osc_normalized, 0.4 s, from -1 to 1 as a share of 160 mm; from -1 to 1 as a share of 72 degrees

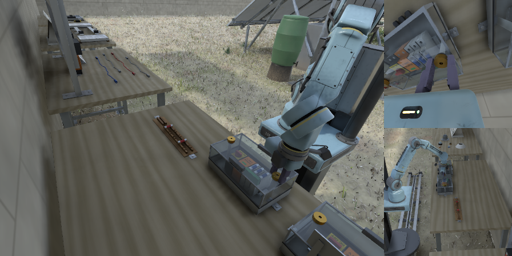R 521 243 108, 0 0 -100, 24 97 0, 25. Base. Camera 955 437 524, -46 -69 -56, -85 53 5

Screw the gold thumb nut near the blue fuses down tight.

[0.047, -0.039, -0.007, -0.008, -0.001, -0.629, 0.57, 0.000, 0.000, 0.000]
